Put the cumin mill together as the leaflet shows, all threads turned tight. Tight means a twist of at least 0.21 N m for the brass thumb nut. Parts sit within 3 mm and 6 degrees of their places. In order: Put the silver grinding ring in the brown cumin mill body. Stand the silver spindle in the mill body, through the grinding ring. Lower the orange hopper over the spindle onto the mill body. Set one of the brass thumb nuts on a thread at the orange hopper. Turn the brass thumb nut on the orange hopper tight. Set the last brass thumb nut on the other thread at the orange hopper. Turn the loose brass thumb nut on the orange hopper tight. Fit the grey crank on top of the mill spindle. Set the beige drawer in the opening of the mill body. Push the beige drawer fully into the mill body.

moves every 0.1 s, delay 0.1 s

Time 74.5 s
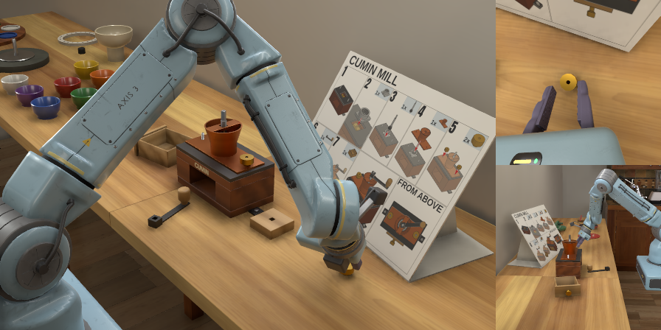C527 R545664474531582549585499447036e483566486

R501507506
R499503504
hold
hold
R500500500500500500470
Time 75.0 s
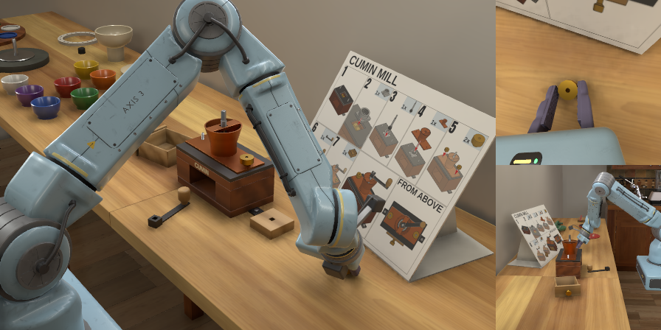C527 R545668476531582549585499447031e484569488

hold
hold
hold
hold
hold
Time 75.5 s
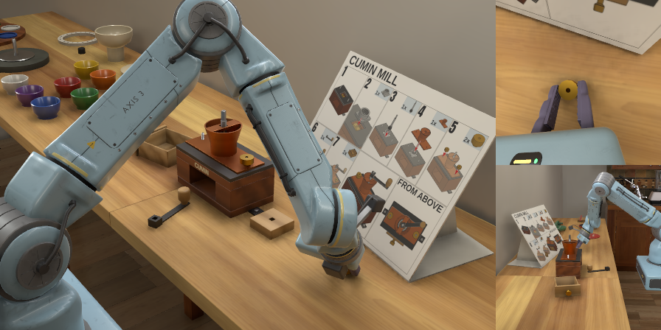C527 R545668476531582549585499447027e484569488

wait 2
R500495499
R501489499
R503479496500504500500
R506470492500508500500e485484498
R509461486500513500500e481481498
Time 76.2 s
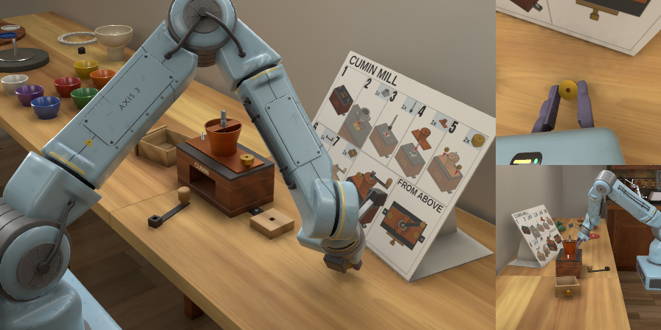C527 R545663475532582548584499445027e481565487

R513454482500517500500e478479497
R516450478500521500500
R518450475500524500500
R518451475500525500500
R517450475500525500500
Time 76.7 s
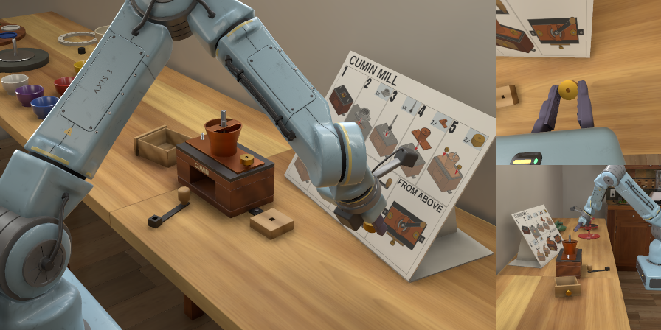C527 R553638465546582535561500420027e470555485

R515456478500522499500e490500508
R513462480500519499500e495504509
R509473486500513500500
R506483491499508500500
R503493496499504500500
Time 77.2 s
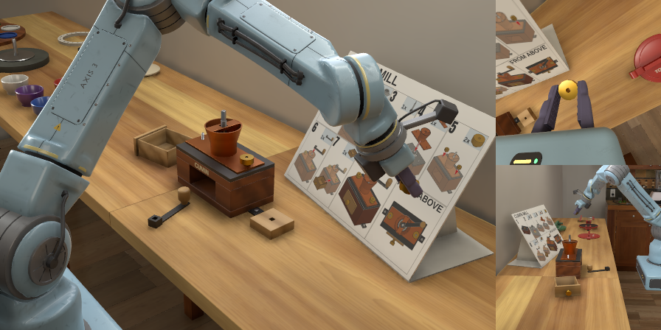C527 R561616454556582515527500404027e465554488

R501498499
hold
hold
hold
B500504500
B500510500
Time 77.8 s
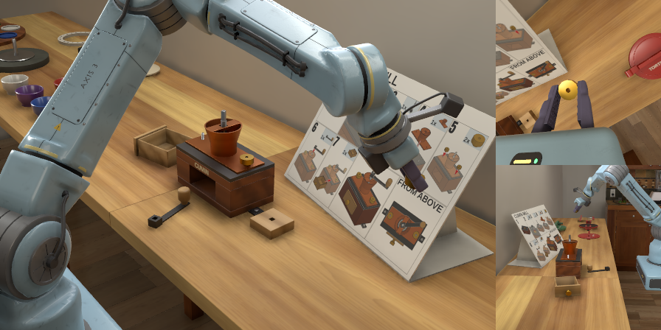C527 R561614453556582513524499403027e465555489

B500517500
B500523500
B500530500
B500537500
B500543500
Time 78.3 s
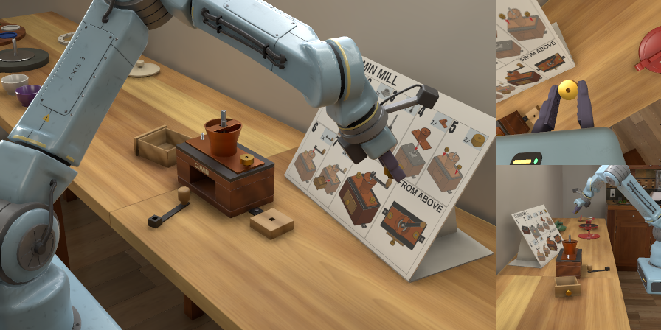C527 R554614462556582513524499403027e459555497

B500547500
R500500500 B499552499
B499557499
B500560500
B500563500
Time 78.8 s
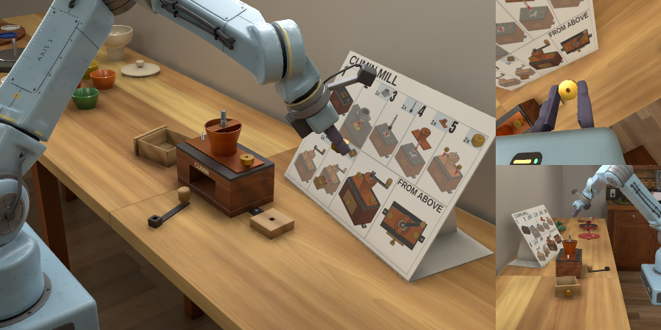C527 R536614484556582513523499403027e442555518

B500566500
B500569499
B499568500
B499569500
B500569500
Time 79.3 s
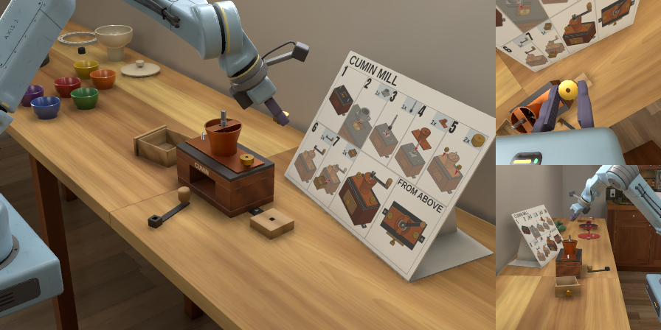C527 R512614513556582512523499403027e419555546

B500568499
B500565499
B499564500
B499561500
B500556500
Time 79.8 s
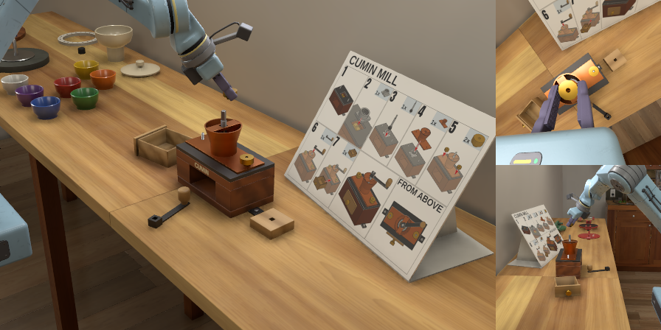C527 R489614541556582512523499403027e396555575

B500551500
B500546500
B499542499
B499536499
B500530500
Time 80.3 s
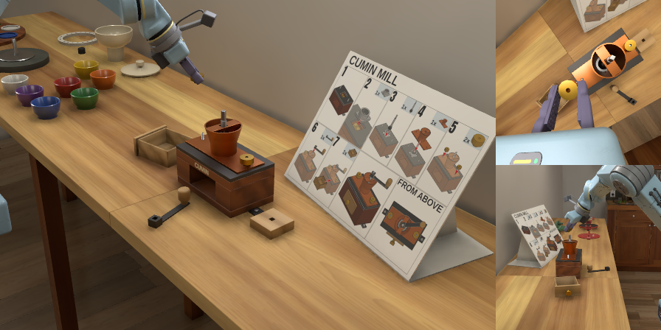C527 R473614561556582512523499403027e378555596

B500524500
B500516500
R500500499501500500500 B500509500
hold
hold
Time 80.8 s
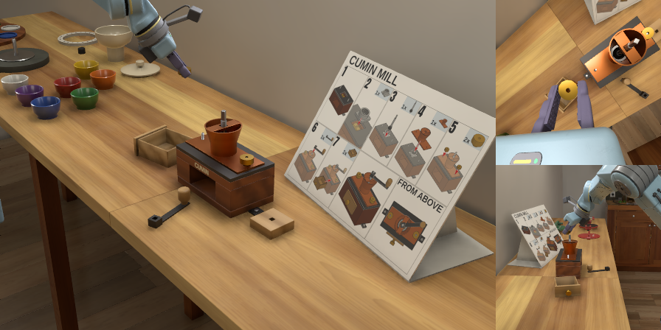C527 R467614569556582513523499403027e371555605

hold
hold
R502506497500503500500
R505514493500507500500
R509525488500512500500
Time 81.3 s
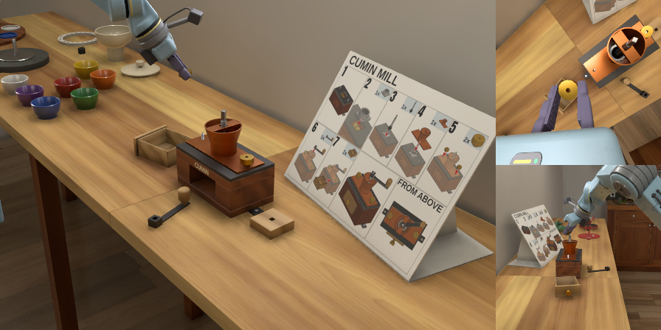C527 R468616568556582511520500402027e372555606

R512534483500516500500
R514539480500518500500
R512537481500518500500
R509528485500514500500
R506518491500509500500
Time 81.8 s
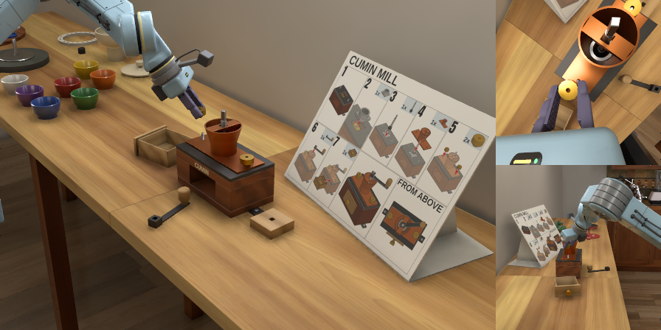C527 R474634559557582494490500401027e384572613

R502508495
hold
hold
hold
hold
R499504501499501500500
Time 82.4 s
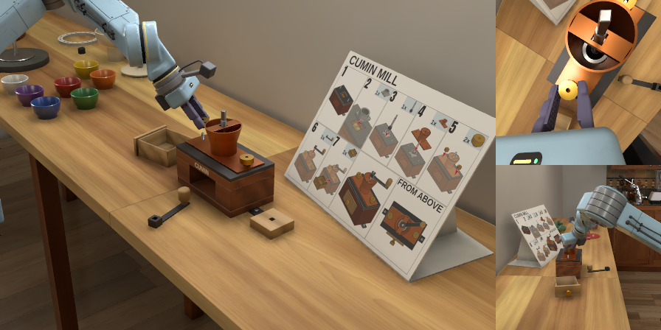C527 R475637557557582491484500401027e387577614

R498508502499502500500
R499508502
R500506500
R500505499
R500504500
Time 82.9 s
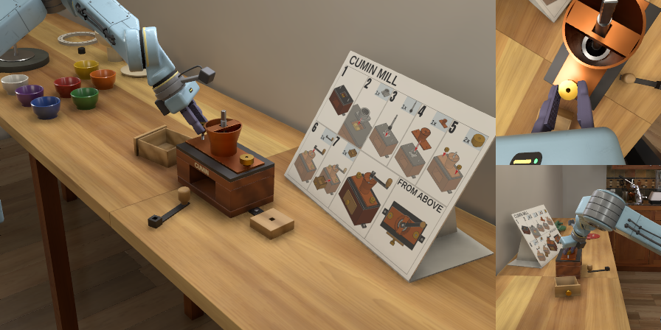C527 R475641558556582489482499402027e387579616

R500503500
R500501500
hold
hold
R500503500
R500506500500500500510
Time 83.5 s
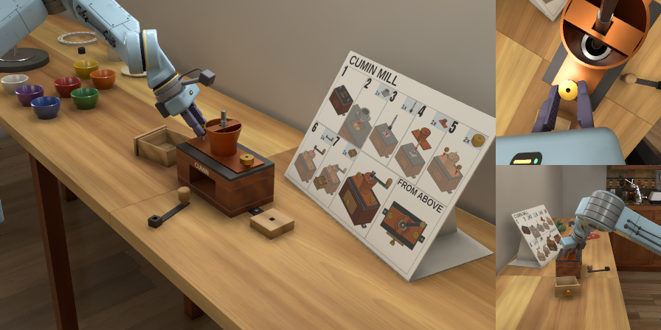C527 R475642557556582489483499402027e387580616

hold
hold
R499500501
hold
R499500500
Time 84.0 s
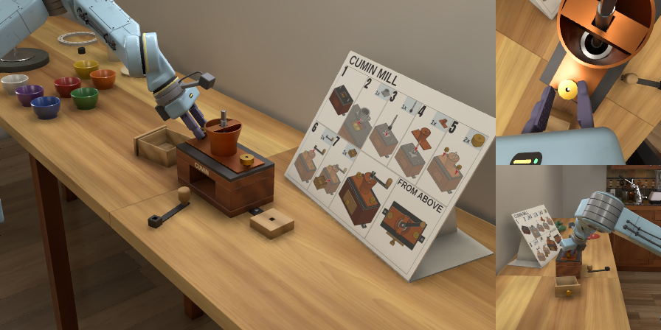C527 R475643557556582489482499402037e388580616

R499499499501498501500
R500499498501490505500e507489485
R502500498501481511500
R504500499500472517500
R505499500498467520500
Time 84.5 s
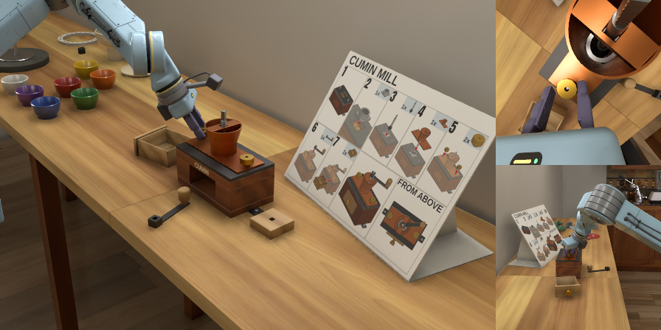C527 R475643557547588500503499400037e391576610

R505499501495464521500
R504500502493464521500
R504500503490464520500
R504500502488464516500
R504500504491459509500
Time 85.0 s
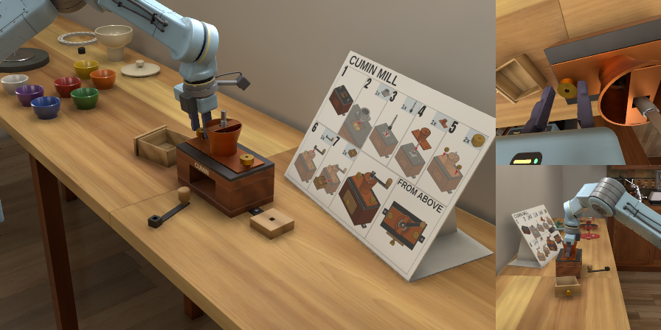C527 R478643558507600505566499425037e402572591

R503500506496454503500e502496490
R502500506499452500500
R502500508500451500500
R501499507500452499500
R499499508500451499500
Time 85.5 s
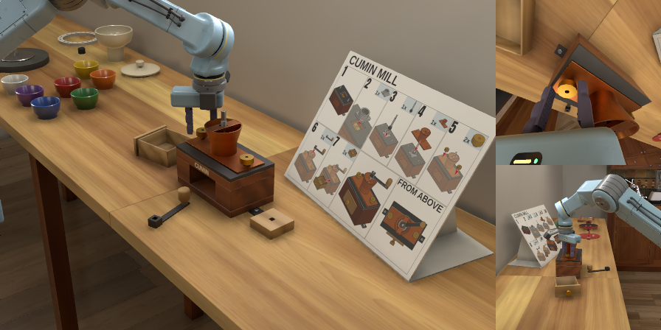C527 R479643561500600500600500505037e404570585

R497500507499451500500
R496500506499451500500
R495500506500451500500
R494499505500451500500
R494500503500452500500
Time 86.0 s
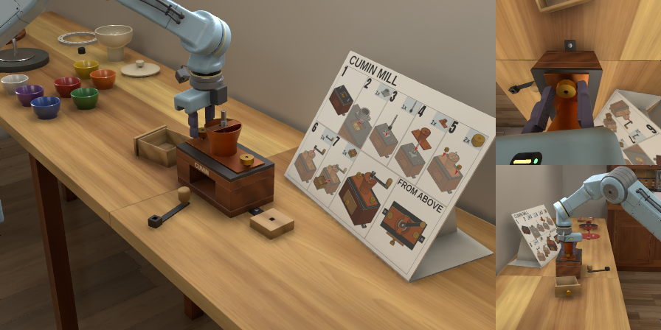C527 R477643565500600500554500584037e402563577

R493500502500453500500
R494500501500460499500
R495500500500469499500
R497499500500483500500
hold
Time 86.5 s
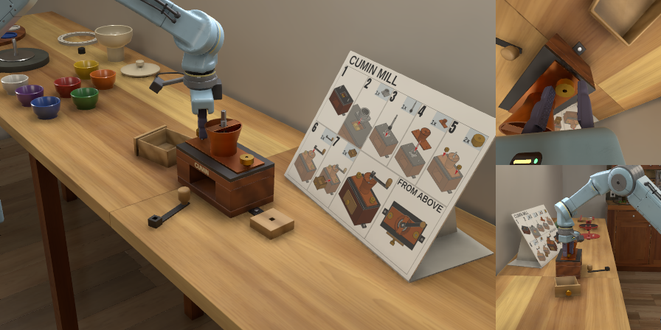C527 R474643566500600501484499599037e400558570

hold
R500500500500500500500
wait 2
R501502498500501500496
R502503497499502500463
R503502496499509500500
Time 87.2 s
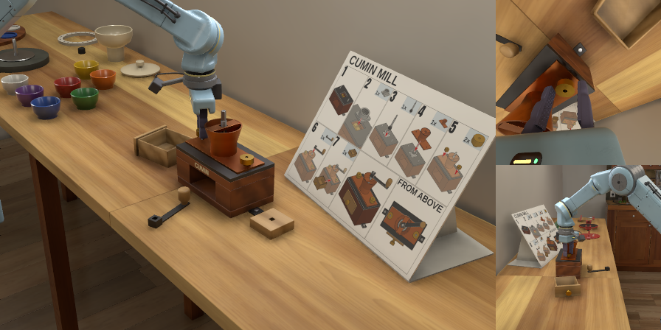C527 R474643565500600501482499598035e400558569

R503501498500519500500e502504508
R504501499501536500500
R506501498501551500500
R506501497500557500500
R505502496500559500500
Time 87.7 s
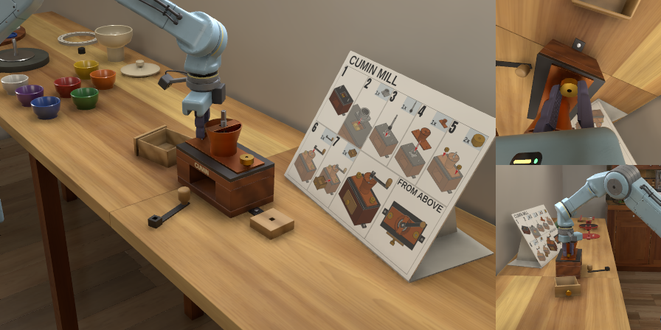C527 R476644564500600500534500594025e401561574

R504502495501559500500
R503502494501559500500e505516519
R502502494501559500500
R501502494500558500500
R499502494500559500500
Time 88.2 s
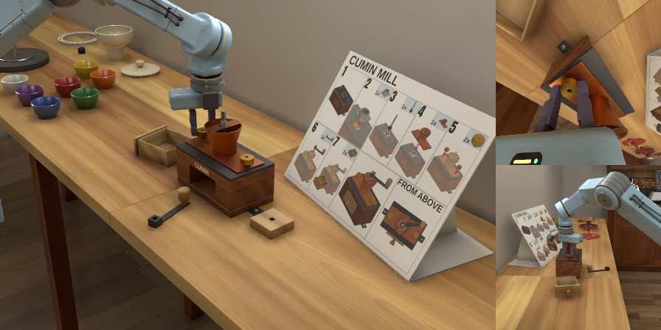C527 R478644561500600500599500511025e403569584

R498502494501559500500
R497503495501559501500
R496503495500559501500
R495503497500559500500e503522521
R495503498500555500500
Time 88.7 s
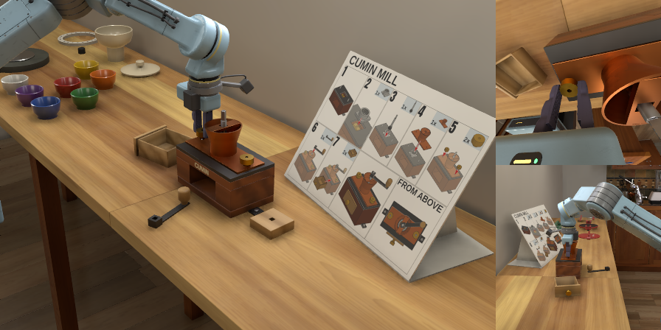C527 R476643558500600500553500415025e405577593

R497503499500535500500
R499503499500512500500
hold
hold
R501503498500492500510
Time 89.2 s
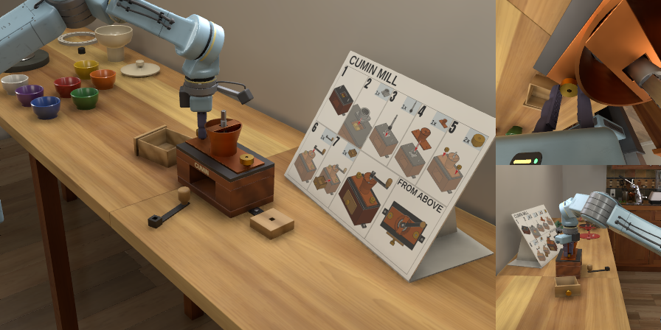C527 R475643558500600500503500400025e405582598

R503504497500481500500
R505502498500464500500
R507499501500449500500
R507499504500443499500
R506500506500442499500
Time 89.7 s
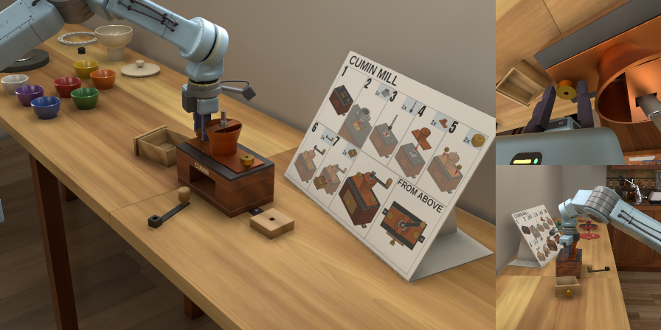C527 R477644557500600500553500415035e405578593

R505499507500441500500
R503499507500441500500e498488486
R501499508500441499500
R499500510500441499500
R498499508499442500500
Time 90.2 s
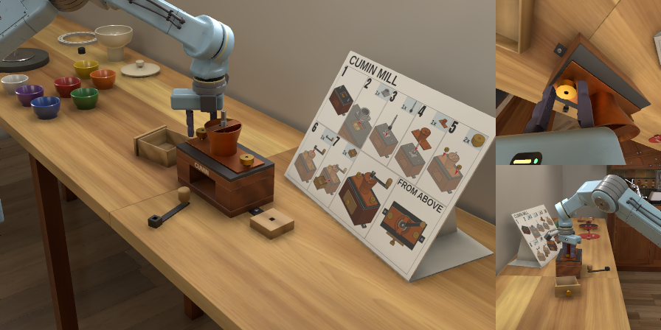C527 R479644561500600500599500510035e404570584

R496500507499442500500
R494500506500442500500
R493499504500442500497
R492499502500442499500
R492500500500447499465
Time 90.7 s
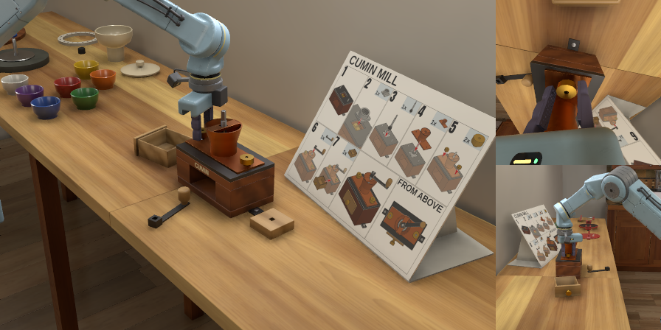C527 R476644565500600500534500594035e402562574

R496500498500474500500
R501500498500507500500
R504500499500534500500
R506501498500552501500
R506501497500558501500
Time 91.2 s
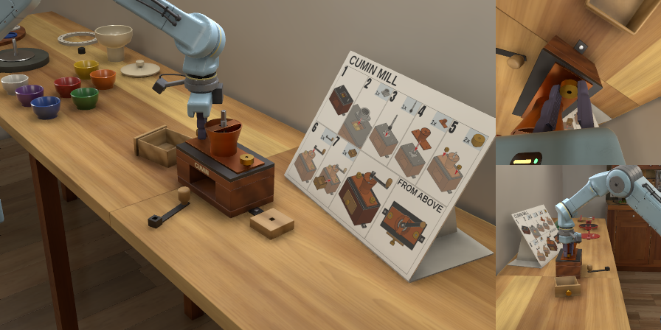C527 R475644564500600500513500599025e401560572

R505501496500559500500e505514521
R504501495500558500500e505515521
R503501494500558501500
R501501493501558501500
R500501493501559500500
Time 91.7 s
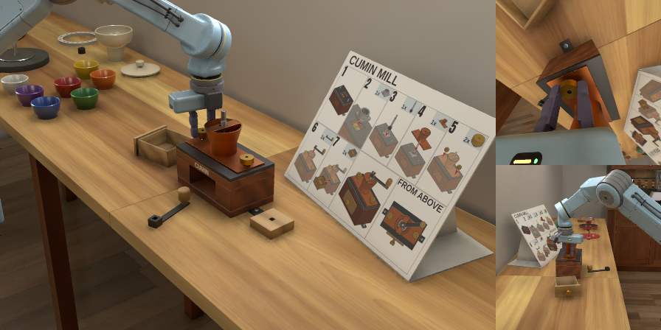C527 R478644562500600499594500533025e403567582

R498502493500559500500
R497502494500560501500
R495502495500560501500e503519520
R494502496500560500500e503521521
R493502497500559501500e502521520
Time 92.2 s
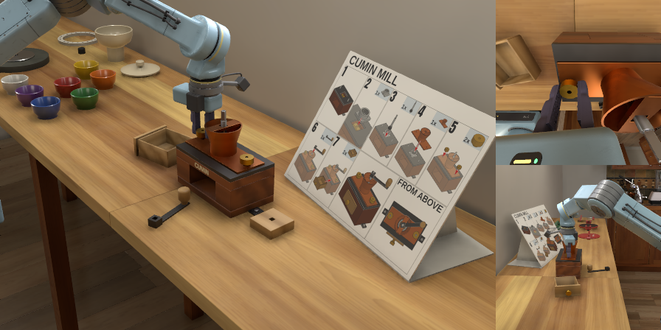C527 R477644559500600500570500429025e404575591

R494502498501553501510e503521517
R497502498501525500500e502510507
R501502498500493500500
R504500498500466500500
R507500501500449500500
